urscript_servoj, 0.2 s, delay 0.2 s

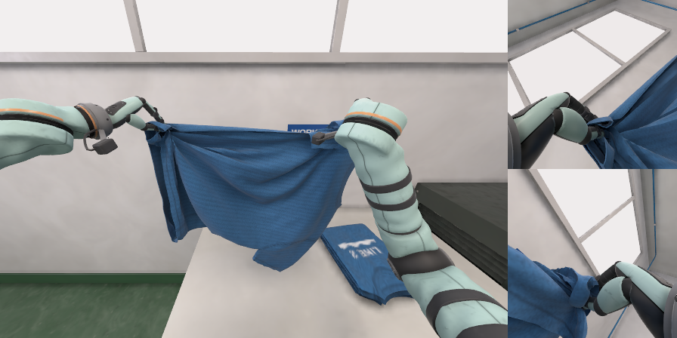R joints 70 30 -10 112 25 -127 72, 543 -261 651, 71 -41 -57, 50 -28 82, 0, tips 9 29 105, 18 41 105, 3 42 107. L joints 86 91 -55 112 63 -29 63, 539 235 654, 75 -34 -57, -52 23 -82, 0, tips 12 -29 105, 18 -41 105, 3 -42 107. Torso joints 358. Base. Head 0 22. Camera 104 1 724, 91 0 -41, 0 -100 0
servoj([1.2163, 0.5183, -0.1686, 1.9607, 0.4411, -2.2092, 1.2644]) # right
rq_move(255) # right
set_thumb([0.009, 0.029, 0.105]) # right
set_index([0.018, 0.041, 0.105]) # right
set_middle([0.003, 0.042, 0.107]) # right
servoj([1.5078, 1.5905, -0.9633, 1.9488, 1.0980, -0.5104, 1.0920]) # left
rq_move(255) # left
set_thumb([0.012, -0.029, 0.105]) # left
set_index([0.018, -0.041, 0.105]) # left
set_middle([0.003, -0.042, 0.107]) # left
set_torso([0.358])
set_base([0.000, 0.000, 0.0000])
set_head([-0.0017, 0.3853])

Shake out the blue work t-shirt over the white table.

servoj([1.2185, 0.5086, -0.1526, 1.9941, 0.4502, -2.2444, 1.2569]) # right
set_thumb([0.020, 0.072, 0.077]) # right
set_index([0.013, 0.012, 0.085]) # right
set_middle([0.006, 0.023, 0.094]) # right
servoj([1.5073, 1.6192, -0.9505, 1.9861, 1.0928, -0.5239, 1.1190]) # left
set_thumb([0.020, -0.074, 0.075]) # left
set_index([0.013, -0.013, 0.086]) # left
set_middle([0.005, -0.024, 0.095]) # left
set_base([-0.061, 0.000, -0.0001])
set_head([-0.0026, 0.3872])
